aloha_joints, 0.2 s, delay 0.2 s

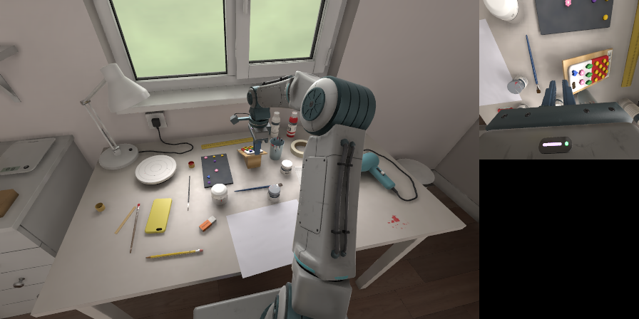R joints 26 38 31 85 -20 63 99, 626 -58 882, -1 0 -100, 100 0 -1, 12. Torso joints 403. Base. Head -11 42. Camera 5 134 1421, 72 -14 -67, -20 -98 0
[0.454, 0.664, 0.538, 1.478, -0.356, 1.107, 1.727, 0.11, 0.403, 0.000, 0.000, 0.000, -0.197, 0.740]

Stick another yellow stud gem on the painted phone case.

[0.258, 0.861, 0.514, 1.151, -0.405, 1.225, 1.814, 0.15, 0.403, 0.000, 0.000, 0.000, -0.197, 0.740]
